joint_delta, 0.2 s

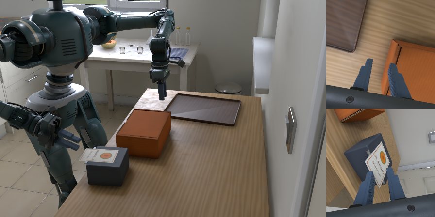R joints 68 98 -114 128 -65 -25 53, 403 -344 957, 90 28 -34, 36 -1 93, 23. L joints 96 27 -102 96 90 -80 86, 479 88 988, 7 1 -100, 30 -95 1, 30. Torso joints 440. Base. Camera 1161 -1043 1536, -47 78 -42, 86 51 -1

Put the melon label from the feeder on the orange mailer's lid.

R495500464435208459707500 B500500500
